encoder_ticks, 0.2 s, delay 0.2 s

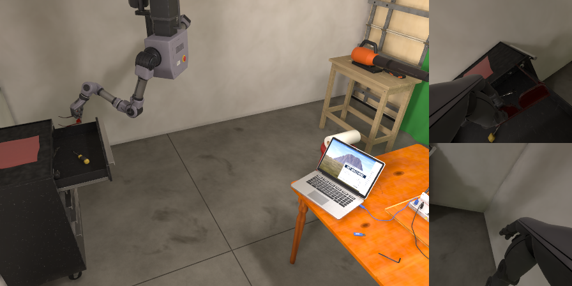R joints -43 105 129 16 -38 92, 435 -372 347, 0 0 -100, 100 0 0, 96, tips 15 -12 123, 26 105 124, 5 106 125, -16 106 122, -40 102 103. L joints 13 7 104 -17 -90 38, 512 377 287, -1 0 -100, -74 -68 0, 0, tips 15 -39 125, 21 -52 126, 5 -53 125, -12 -43 55, -28 -40 50. Torso joints 595. Base. Camera -965 1892 1354, 27 -78 -56, -95 -32 -1
1562,3239,3520,2235,1617,3093,96,15,-12,123,26,105,124,5,106,125,-16,106,122,-40,102,103,2201,2130,3234,1853,1028,2483,0,15,-39,125,21,-52,126,5,-53,125,-12,-43,55,-28,-40,50,595,0,0,2048

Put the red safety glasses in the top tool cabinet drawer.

1562,3239,3520,2235,1617,3092,96,15,-12,123,26,105,124,5,106,125,-16,106,122,-40,102,103,2145,2114,3101,1822,1203,2565,0,17,-52,120,20,-42,122,5,-50,123,-12,-43,56,-28,-41,50,595,0,0,2048
